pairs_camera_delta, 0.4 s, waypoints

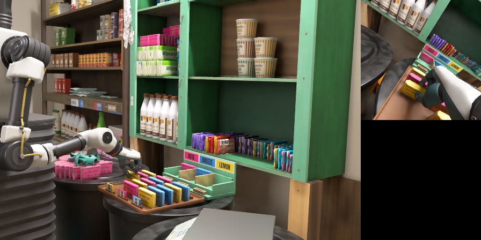R -191 213 1577, 11 93 35, 78 -30 55, 5, tips 15 34 124, 16 62 125, 7 44 73, -10 40 64, -21 39 58. Base. Camera 1087, 2 -99 -11

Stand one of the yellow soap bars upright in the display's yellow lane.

position x=+26 y=-60 z=-8 rotation rx=+0.4 ry=+0.1 rz=-0.8 grip=-5 thumb thumb_x=+1 thumb_y=+14 thumb_z=-5 index index_x=+2 index_y=-12 index_z=-4 middle middle_x=+0 middle_y=+0 middle_z=-4 ring ring_x=+0 ring_y=+0 ring_z=-4 little little_x=+0 little_y=+0 little_z=-4 | base forward=+0 left=+0 turn_left=+0.0
